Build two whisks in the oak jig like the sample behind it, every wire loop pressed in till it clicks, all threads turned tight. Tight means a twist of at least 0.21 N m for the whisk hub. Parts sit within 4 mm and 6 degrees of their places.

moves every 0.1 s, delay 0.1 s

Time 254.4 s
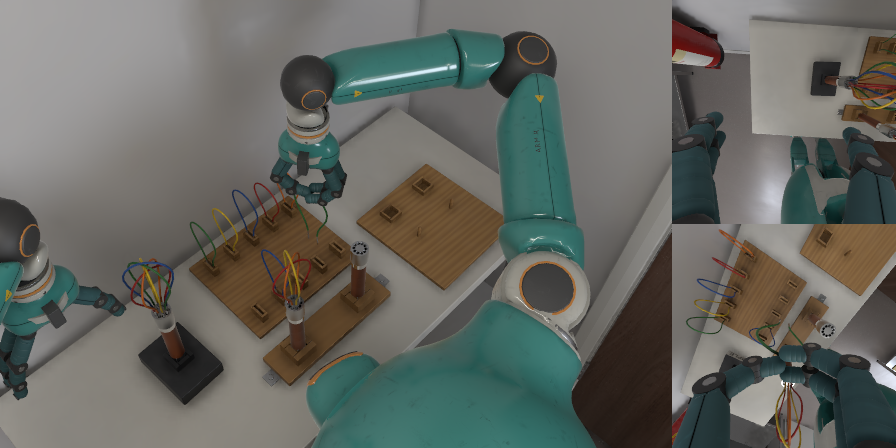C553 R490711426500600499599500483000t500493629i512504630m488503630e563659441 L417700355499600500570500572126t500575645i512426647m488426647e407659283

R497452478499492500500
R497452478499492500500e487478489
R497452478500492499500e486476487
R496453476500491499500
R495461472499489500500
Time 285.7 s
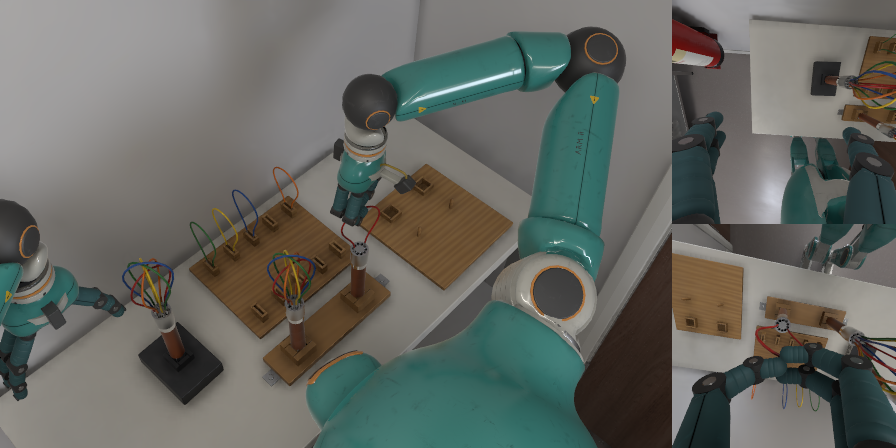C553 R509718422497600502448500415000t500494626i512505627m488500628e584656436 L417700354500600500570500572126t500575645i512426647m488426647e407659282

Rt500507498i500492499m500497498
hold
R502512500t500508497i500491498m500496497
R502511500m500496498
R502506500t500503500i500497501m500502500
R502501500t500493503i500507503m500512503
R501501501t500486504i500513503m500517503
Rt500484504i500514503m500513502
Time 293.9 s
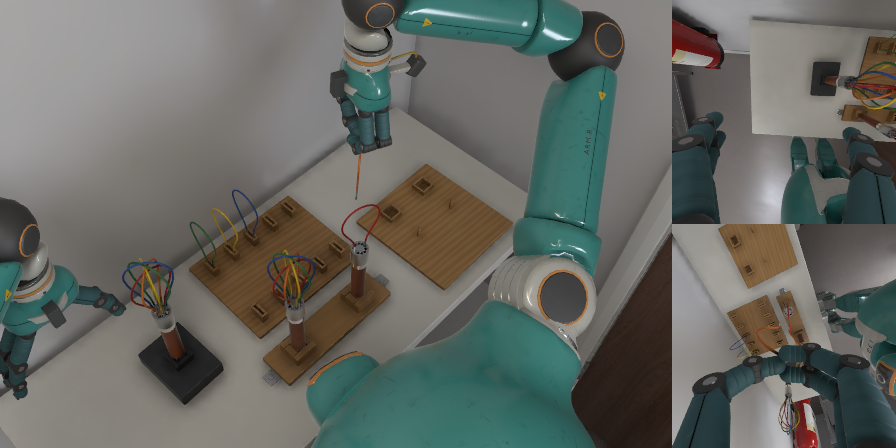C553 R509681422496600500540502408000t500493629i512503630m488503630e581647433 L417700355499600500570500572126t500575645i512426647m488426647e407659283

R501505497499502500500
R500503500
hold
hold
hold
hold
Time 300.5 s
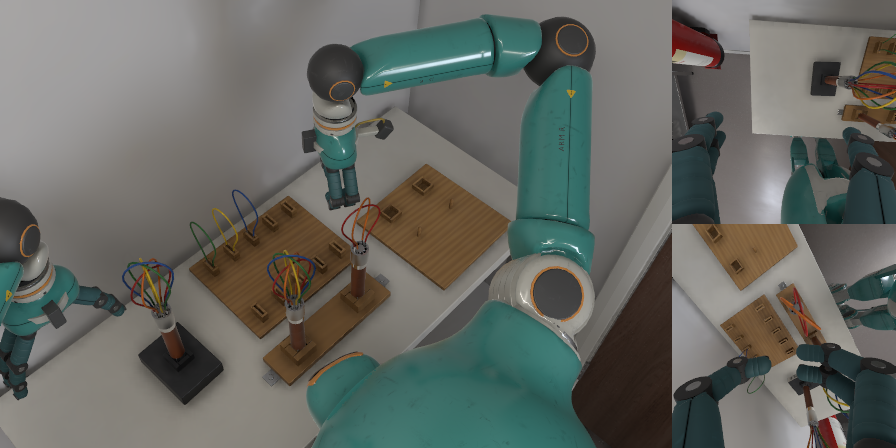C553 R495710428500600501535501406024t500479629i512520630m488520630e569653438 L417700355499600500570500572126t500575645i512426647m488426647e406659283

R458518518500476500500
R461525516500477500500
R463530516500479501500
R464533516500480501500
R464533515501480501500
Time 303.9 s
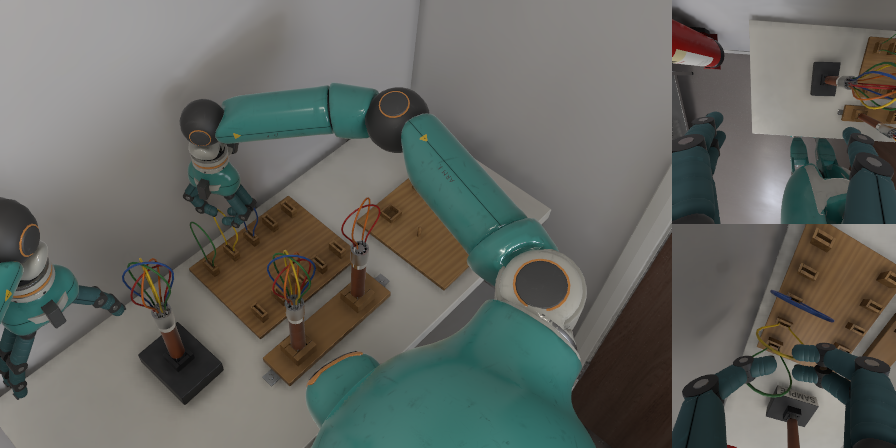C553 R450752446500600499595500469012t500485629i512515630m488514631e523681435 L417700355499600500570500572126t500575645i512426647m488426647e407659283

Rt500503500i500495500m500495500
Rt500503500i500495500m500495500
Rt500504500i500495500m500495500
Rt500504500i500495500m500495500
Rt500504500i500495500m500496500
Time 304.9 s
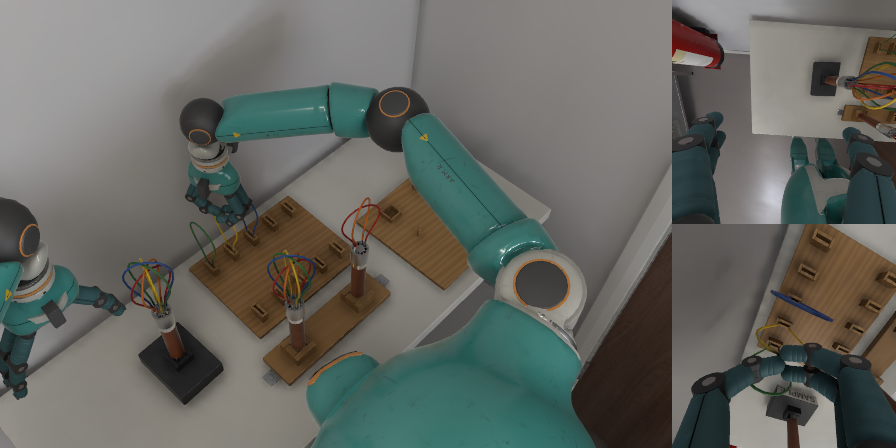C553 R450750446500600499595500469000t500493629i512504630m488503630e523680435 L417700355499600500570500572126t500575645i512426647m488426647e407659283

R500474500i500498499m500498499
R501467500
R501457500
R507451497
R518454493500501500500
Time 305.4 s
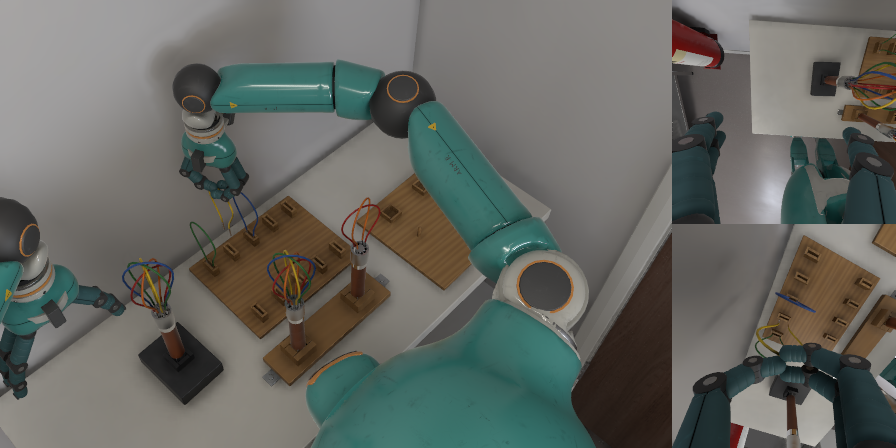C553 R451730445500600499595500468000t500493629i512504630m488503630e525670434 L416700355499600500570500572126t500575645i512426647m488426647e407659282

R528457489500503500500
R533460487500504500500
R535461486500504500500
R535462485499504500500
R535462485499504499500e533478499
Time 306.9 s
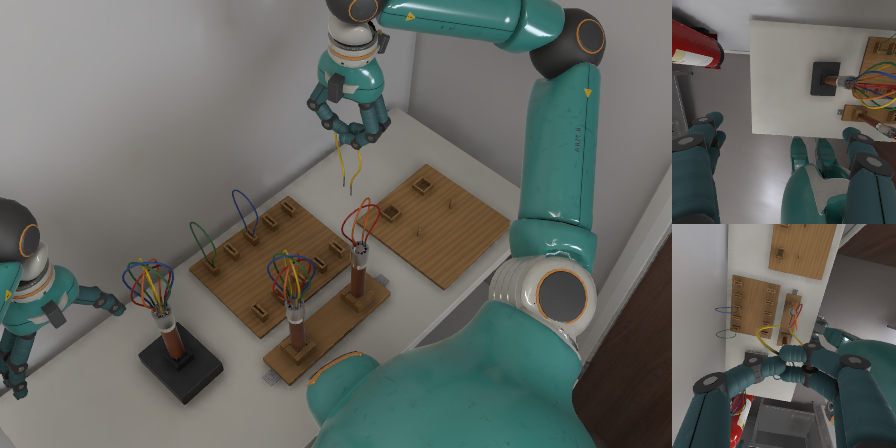C553 R508678422498600500585501448000t500493629i512504630m488503630e577647433 L417700355499600500570500572126t500575645i512426647m488426647e407659282

R511505495
R504505498
R501504500
hold
R500500500
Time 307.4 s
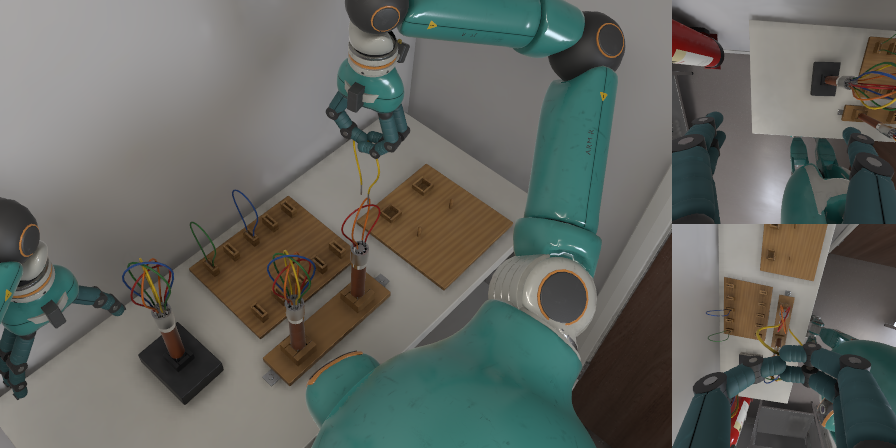C553 R511680421499600499585501448000t500493629i512504630m488503630e581647433 L417700355499600500570500572126t500575645i512426647m488426647e407659282

hold
hold
R499501500500502500500
R498504500499503500500
R499509500
R500513500
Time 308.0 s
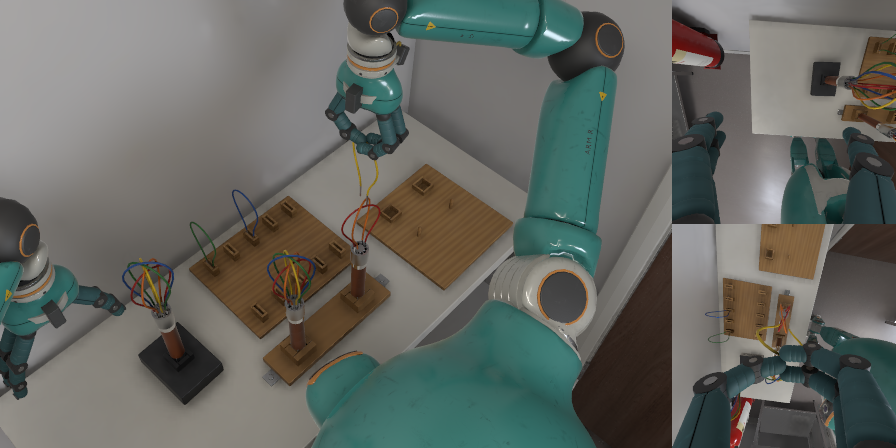C553 R510681421499600498584500445000t500493629i512504630m488503630e581648433 L417700355499600500570500572126t500575645i512426647m488426647e407659282

R500517500500503500500
R499522500500507501500
R499530501500511501500
R500536501500514500500
R500536501500515500500
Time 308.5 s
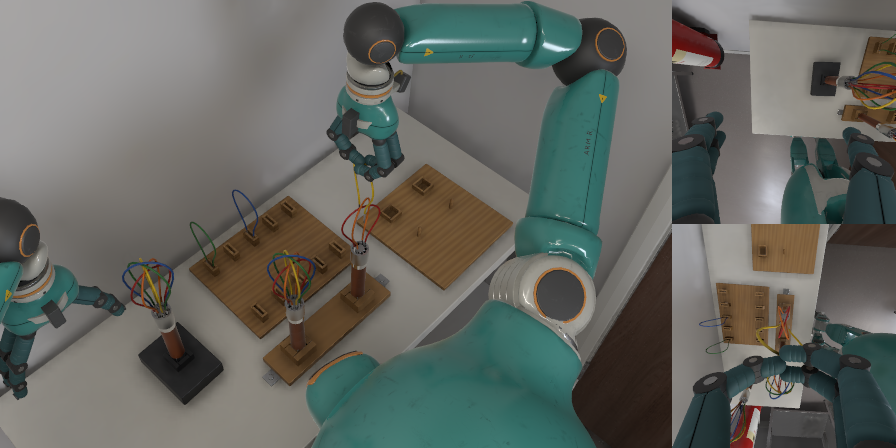C553 R510696421498600499575500433000t500493629i512504630m488503630e583652435 L417700355499600500570500572126t500575645i512426647m488426647e407659282

R499532500499513500500
R499526500499509500500
R500520500500506500500
R500513500
R500509500
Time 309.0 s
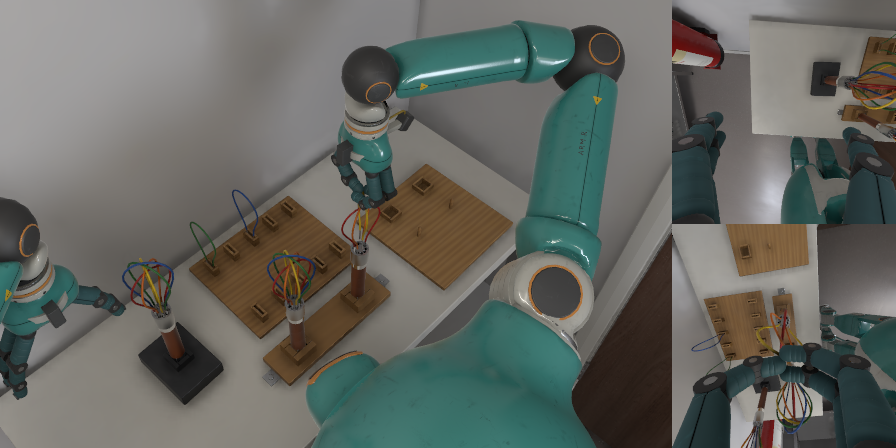C553 R510708421499600499563500423000t500493629i512504630m488503630e584656436 L417700355499600500570500572126t500575645i512426647m488426647e407659282

R500505500
R500502500
hold
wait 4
R500501500500499501500
R501502500
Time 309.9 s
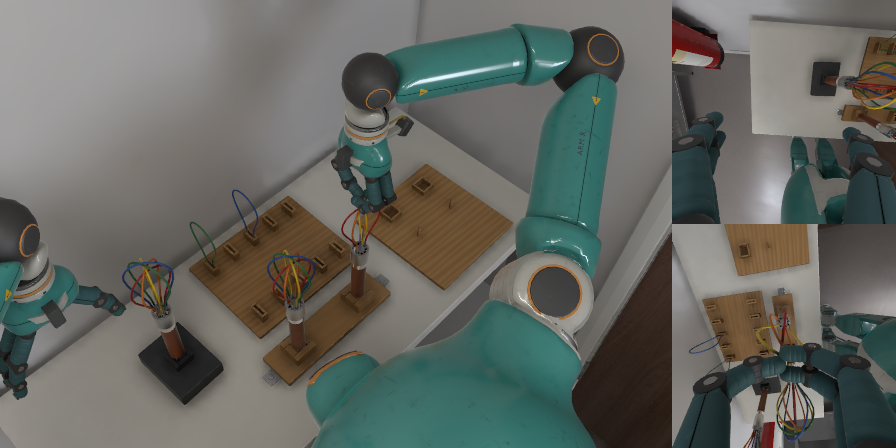C553 R510710421498600499564500423000t500493629i512504630m488503630e584656436 L417700355499600500570500572126t500575645i512426647m488426647e407659282

R501503500501499501500e502499498
R500505501e500499499
R499505500500500500500
R500504500
R501505500
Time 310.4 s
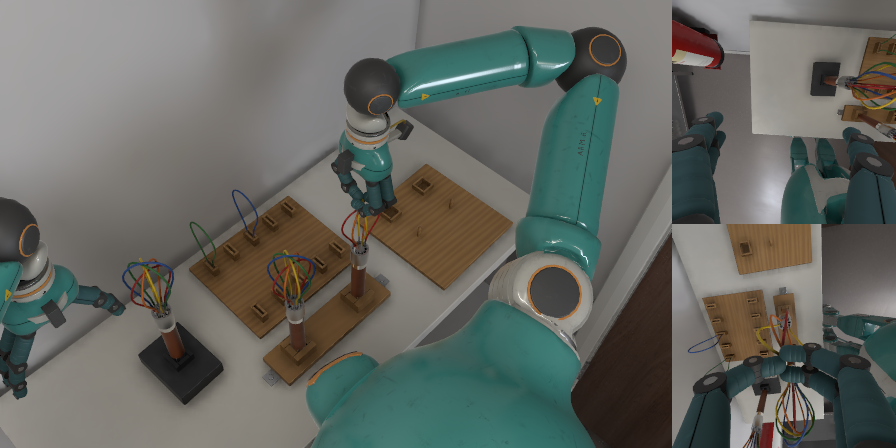C553 R510712421497600499564501423000t500493629i512504630m488503630e585656436 L417700355499600500570500572126t500575645i512426647m488426647e407659282

R500504500
hold
R500501500
hold
hold
hold
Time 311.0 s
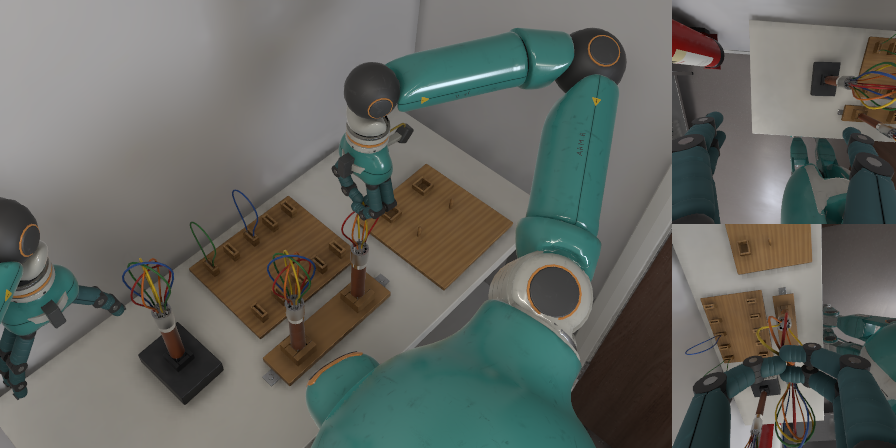C553 R510713421497600499564501423000t500493629i512504630m488503630e585657437 L417700355499600500570500572126t500575645i512426647m488426647e407659283

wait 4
R500504500
R500507500t500506496i500495497m500496497
R500508500t500511492i500491494m500492494
R500510500t500514491i500488493m500489493
R500512500t500511493i500489495m500492495
R501513500t500509496i500491497m500495497
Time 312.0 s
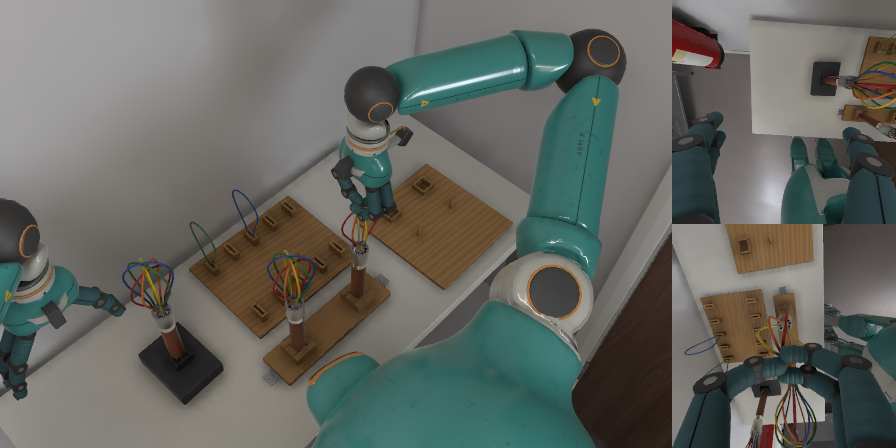C553 R510715421497600500564502423000t500494627i512505628m488499628e585657437 L417700354499600500570500572126t500575645i512426647m488426647e407659283

R502513500t500506498i500493499m500497499
Rt500504500i500494500m500499500
hold
hold
R502506501t500505499
R502501501t500501501i500499501m500503500
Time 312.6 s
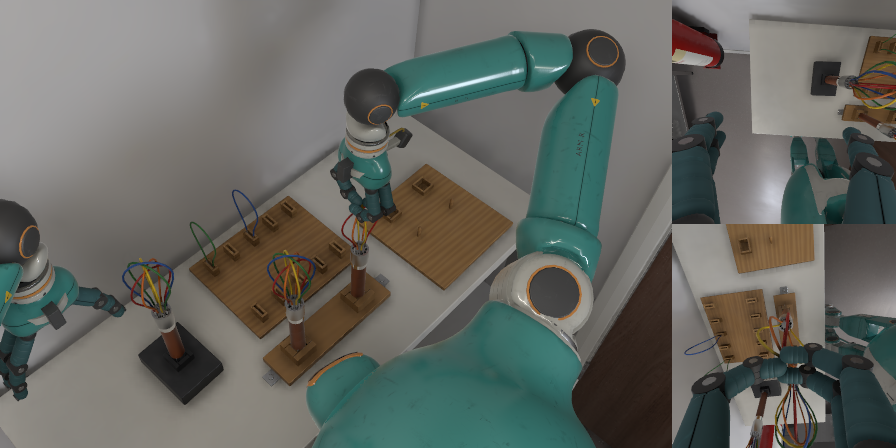C553 R510715421497600500564502424000t500494626i512504628m488500629e585657437 L417700354500600500570500572126t500575645i512426647m488426647e406659283

R501501500t500492503i500509503m500512502
Rt500486503i500515502m500514501
Rt500485504m500516502
R500498500t500491502i500510501m500511501
R500488501t500497500i500504501
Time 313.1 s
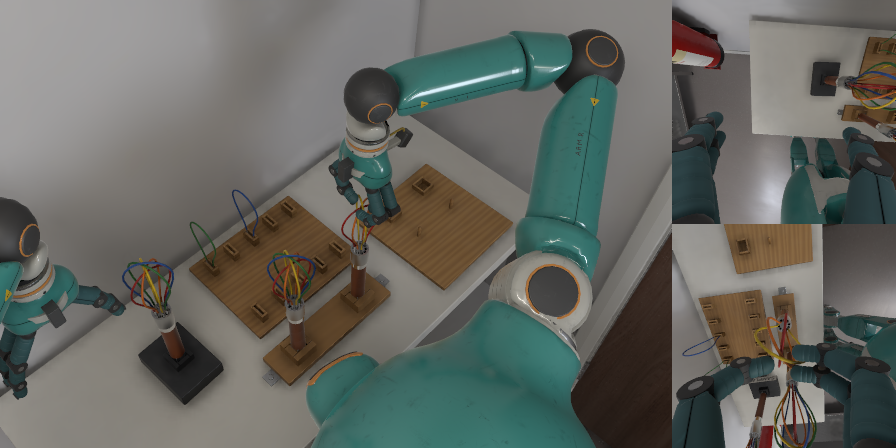C553 R510715421497600499564501423021t500479630i512518630m488517631e585657437 L417699354499600500570500572126t500575645i512426647m488426647e407659282

R498478501500499500500
R485479504500496500500e485490499
R470487507500493499500
R459498510500491499500
R453507512500490499500
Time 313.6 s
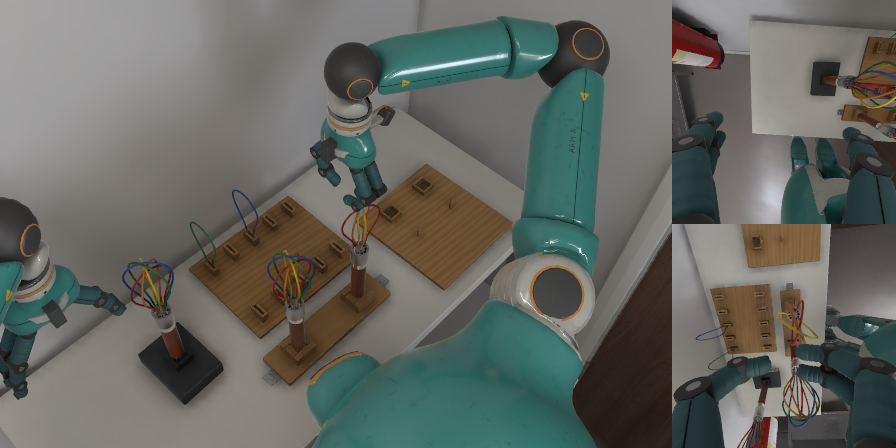C553 R499707424498600499571500430024t500479629i512520631m488520631e574654438 L417700354499600500570500572126t500575645i512426647m488426647e407659282

R451512512500489500500
R453517511500489500500
R456523511501490500500e458509501
R458529511501490500500e460511499
R460531511501491501500
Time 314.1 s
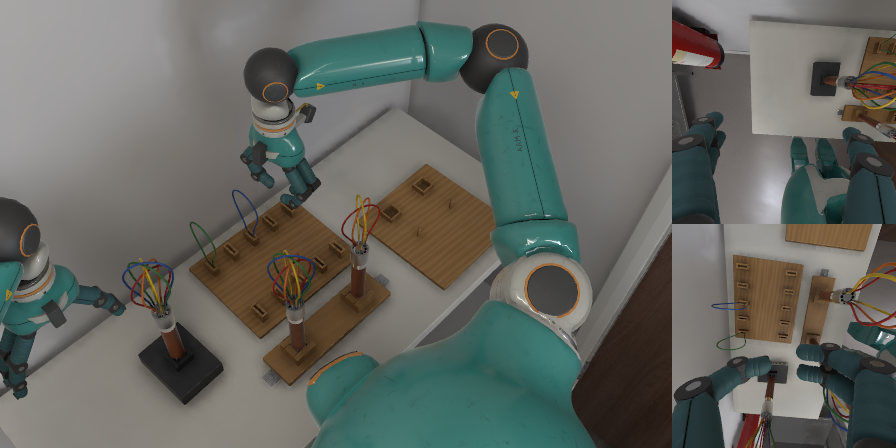C553 R474718430500600499584499445024t500479629i512520631m488520631e549658439 L417700354499600500570500572126t500575645i512426647m488426647e407659283

R460531510501491501500
R460533510501491500500
R460531510501491500500
R462529509500491501500
R466528509500492501500
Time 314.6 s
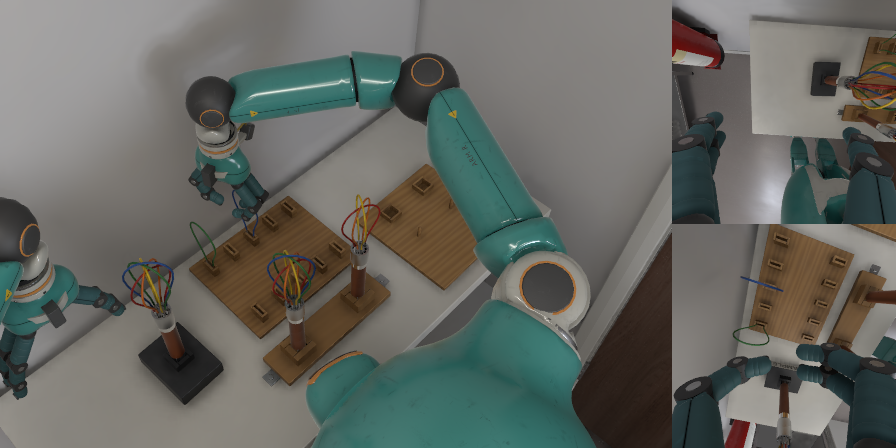C553 R453734435500600499592499460024t500479629i512520631m488520631e527670435 L416700355499600500570500572126t500575645i512426647m488426647e407659282

R472523507501494501500
R478518506501495501500
R485511504501496500500
R491507502
R496503501
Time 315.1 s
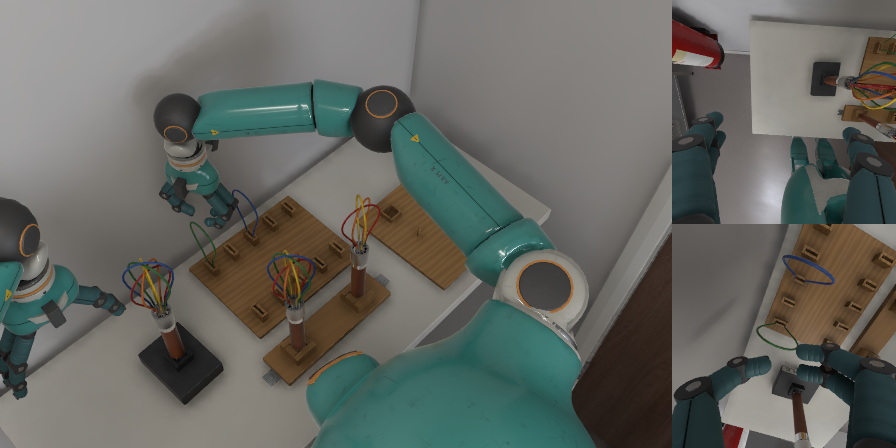C553 R442743438501600500595499468024t500479629i512520631m488520631e516677430 L417700355499600500570500572126t500575645i512426647m488426647e407659282

R499502501
hold
hold
R500500500
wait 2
R498506498
R496513496
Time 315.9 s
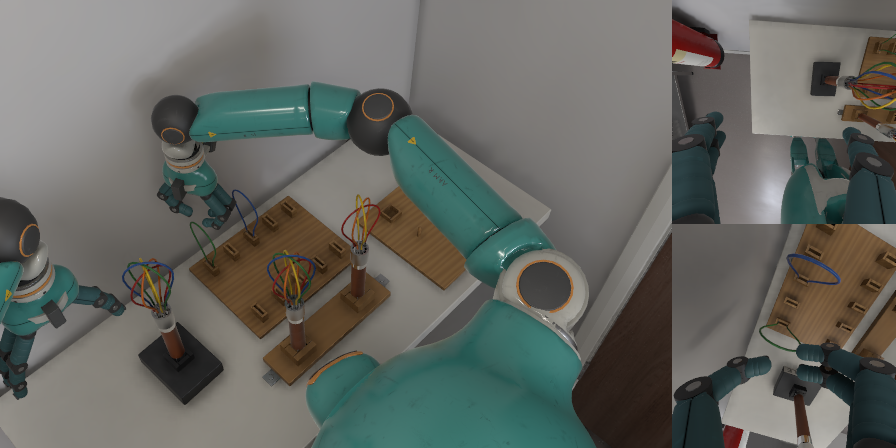C553 R442744438500600500595500468024t500479629i512520631m488520631e515678430 L417700355499600500570500572126t500575645i512426647m488426647e407659282

R497516497
R498514499
R499510500
R500508500
hold
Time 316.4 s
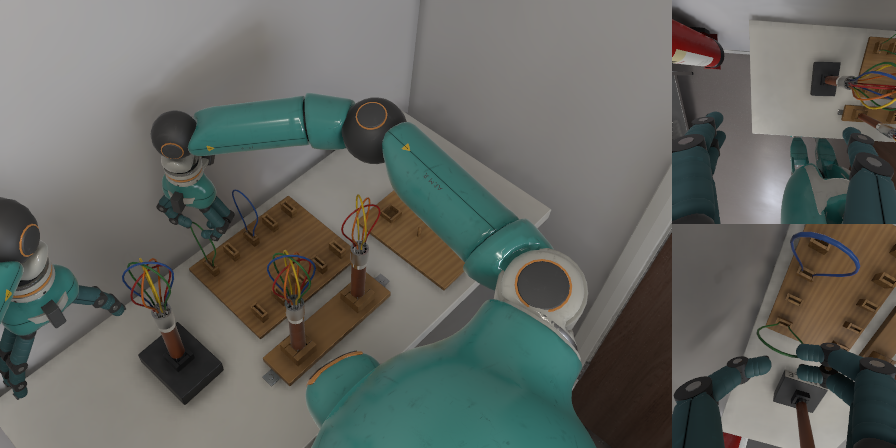C553 R441751437500600500595500468024t500479629i512520631m488520631e514681429 L417700355499600500570500572126t500575645i512426647m488426647e407659282

R500502500
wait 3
Rt500506500i500495500m500495500
hold
Rt500505500i500495500m500495500
Rt500503500i500495500m500495500
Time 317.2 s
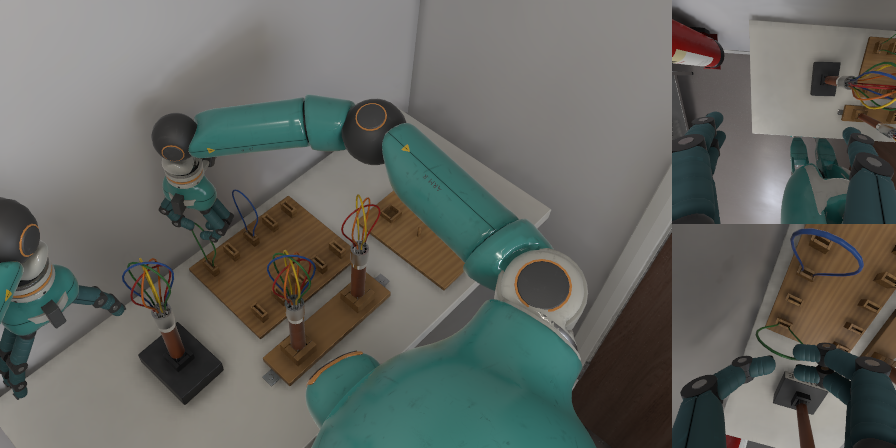C553 R441751437500600500595500468014t500484629i512515631m488516631e514681429 L417700355499600500570500572126t500575645i512426647m488426647e407659282

Rt500502500i500495500m500495500
Rt500503500i500495500m500495500
Rt500503500i500494500m500495500
Rt500504500i500494500m500495500
Rt500504500i500495500m500495500
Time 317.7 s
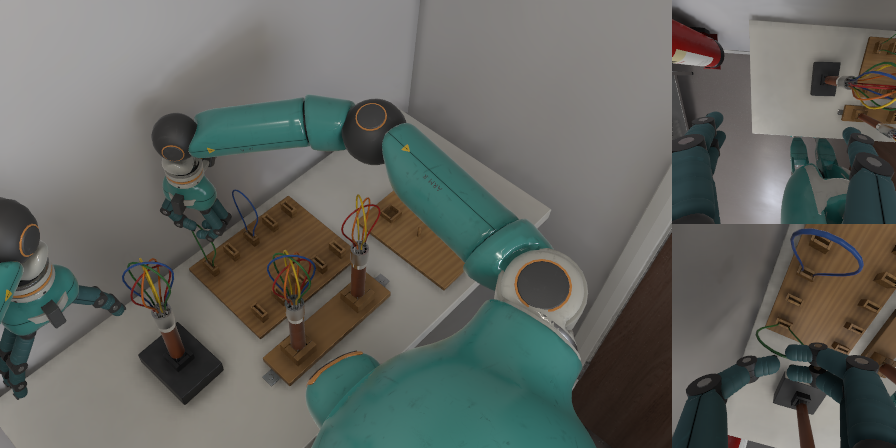C553 R441751437500600500595500468003t500488630i512508631m488508631e514681429 L417700355499600500570500572126t500575645i512426647m488426647e407659282

Rt500504500m500496500
Rt500505500
Rt500501499i500498499m500499499
R500495500t500502498i500497498m500497498
R500487500t500502498
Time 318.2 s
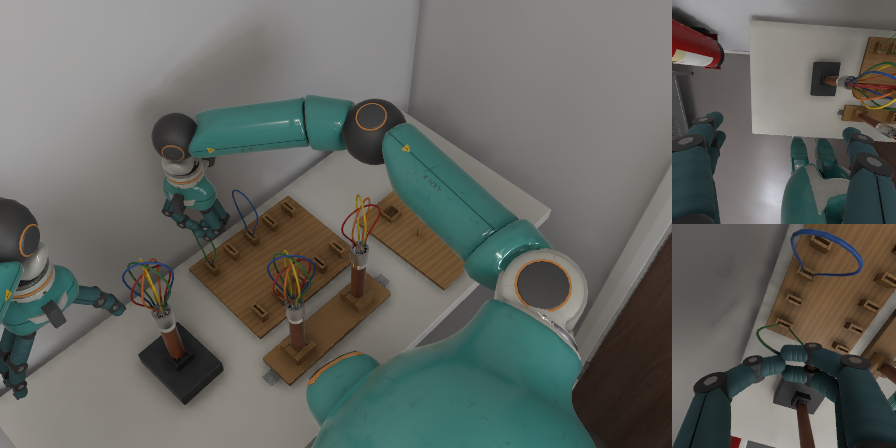C553 R441750437500600500595500468000t500493629i512504631m488504630e514681429 L417700355499600500570500572126t500575645i512426647m488426647e407659282

R500478500m500497499
R501473500
R508467498500499500500
R520462495500497500500
R529457494500495500500
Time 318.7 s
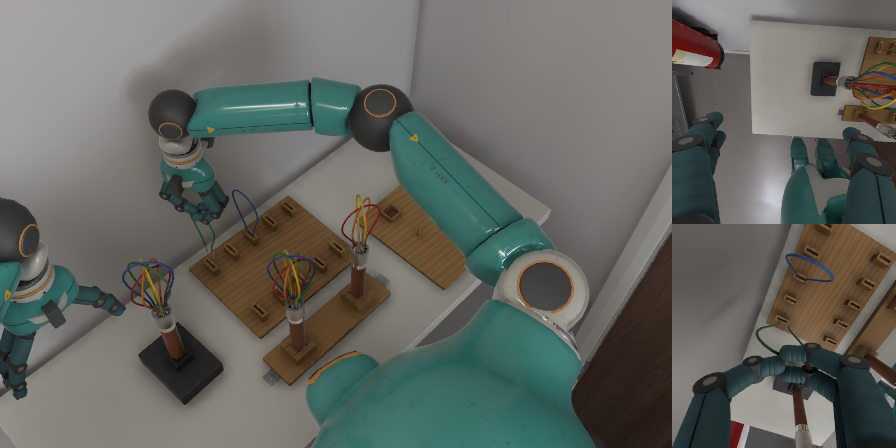C553 R445735436500600500595500470000t500493629i512504630m488503630e519672431 L416700355500600500570500572126t500575645i512426647m488426647e407659282

R534458493499494500500
R536458492499494500500e536472510
R535458492500494500500
R535458492500495499500
R535457491499495500500
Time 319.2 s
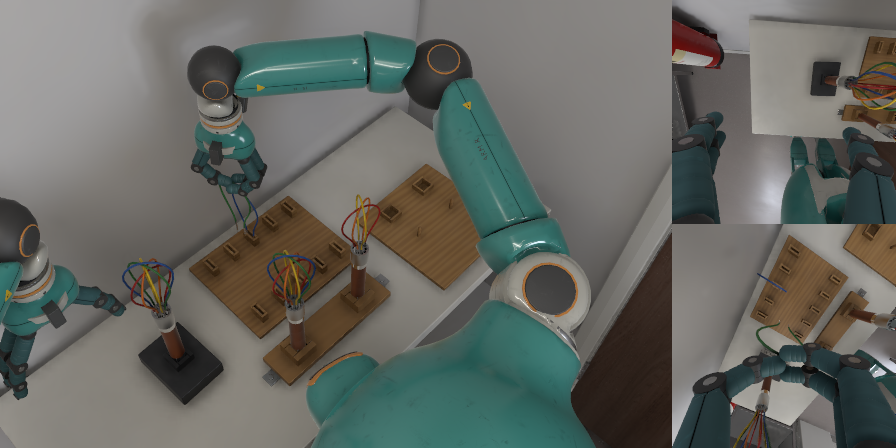C553 R463712432499600500598501480000t500493629i512504630m488503630e538658436 L416700355499600500570500572126t500575645i512426647m488426647e406659283

R536459492499494500500
R536459492500494499500
R535458492500494499500
R534458492499494499500
R535460492499494499500
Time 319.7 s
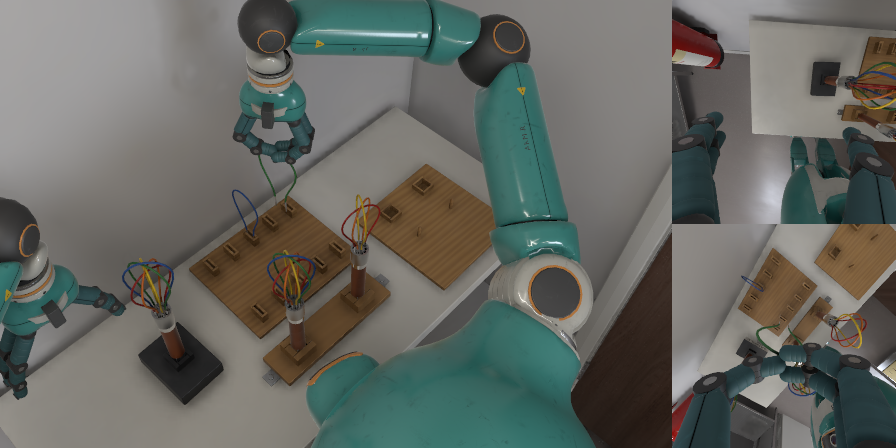C553 R482689428499600499600501491000t500493629i512504630m488503630e555650436 L417700355499600500570500572126t500575645i512426647m488426647e406659283

R537461491500494500500e528486494
R541469491500494500500e532489495
R544481490499493499500
R542493491499493499500
R536497492500494500500
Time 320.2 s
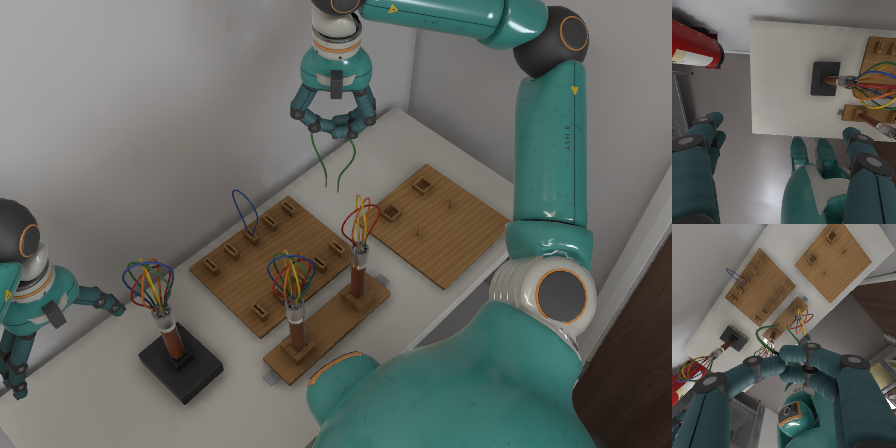C553 R504675423499600499600501503000t500493629i512504630m488503630e573647434 L417700354500600500570500572126t500575645i512426647m488426647e407659282

R525501494500496500500
R513505497
R504506499
hold
R500501500500500499500
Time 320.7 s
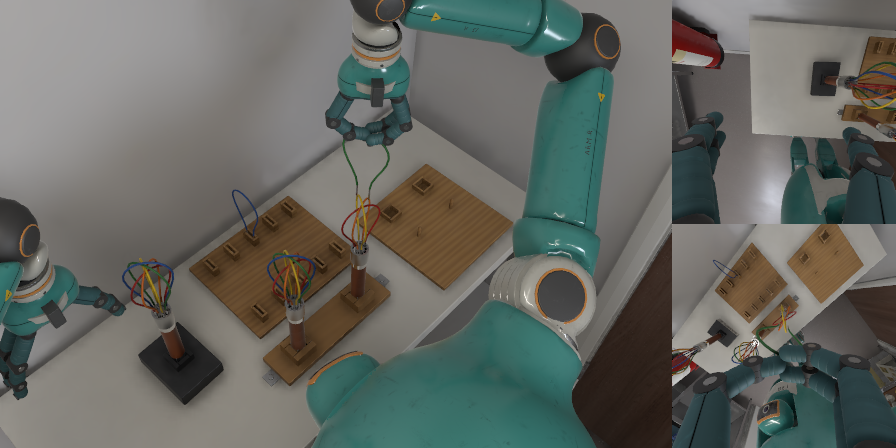C553 R511677421499600498600501507000t500493629i512504630m488503630e580648434 L417700355499600500570500572126t500575645i512426647m488426647e407659282

hold
hold
hold
R499501501
R499504500500501500500
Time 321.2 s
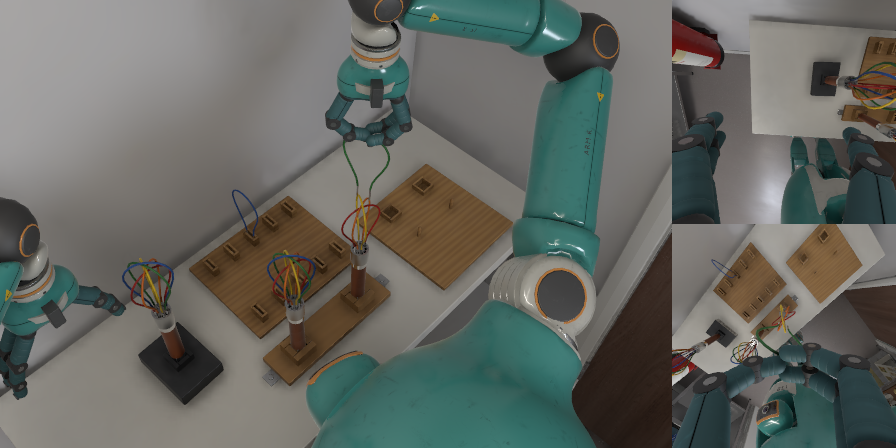C553 R512677421499600499600501507000t500493629i512504630m488503630e579648434 L417700355499600500570500572126t500575645i512426647m488426647e407659282

R500509500
R501513500
R500518500499503500500
R499523500499507500500
R499531500500511500500
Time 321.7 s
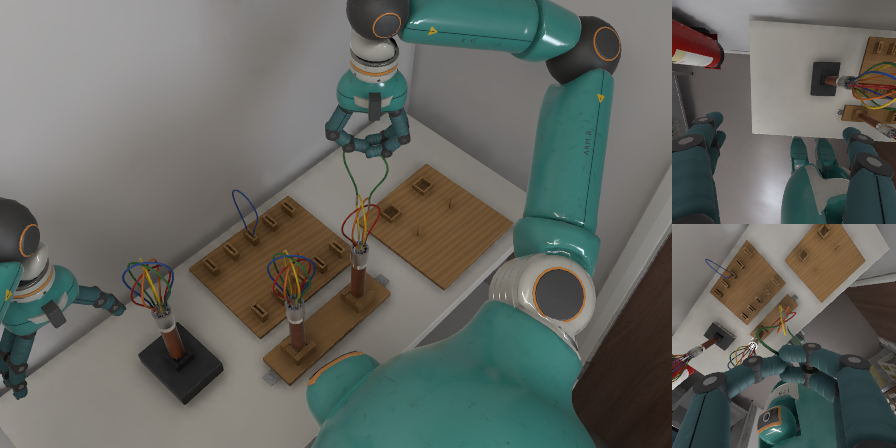C553 R511685421500600498600500501000t500493629i512504630m488503630e581651435 L417700355499600500570500572126t500575645i512426647m488426647e407659282

R499538500500514500500e509507501
R499539500500515500500
R500534500500513501500
R500527500500509501500
R500521500500506500500
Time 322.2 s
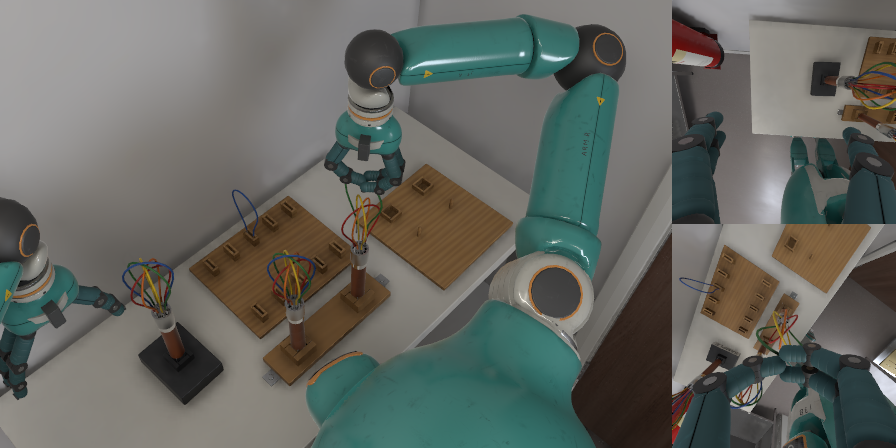C553 R511704421499600499598501478000t500493629i512504630m488503630e585655436 L417700355499600500570500572126t500575645i512426647m488426647e407659282

R499514500
R499509500
R500505500
hold
hold
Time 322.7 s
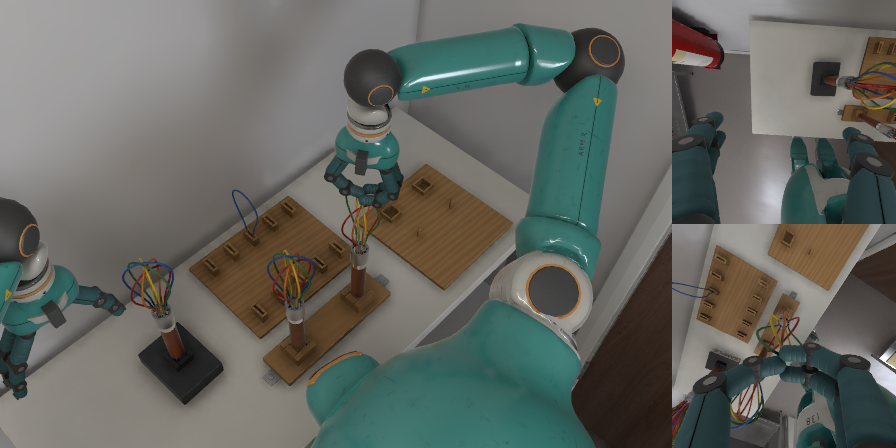C553 R511709421499600499597500476000t500493629i512504630m488503630e585657437 L417700355499600500570500572126t500575645i512426647m488426647e407659282

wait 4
R499501500500500501500
hold
R500503500
R500504500
R500505500
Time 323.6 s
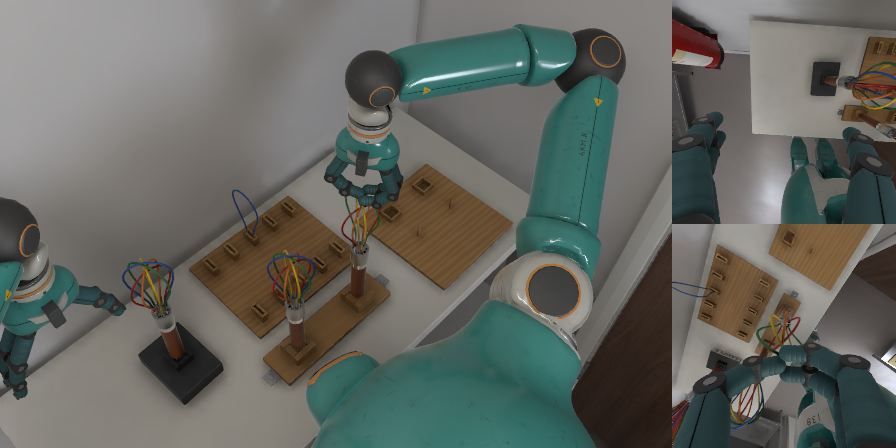C553 R511709421498600499597501476000t500493629i512504630m488503630e585657437 L417700355499600500570500572126t500575645i512426647m488426647e407659282

R500505500
R500505500
R500504500
R500503500
hold
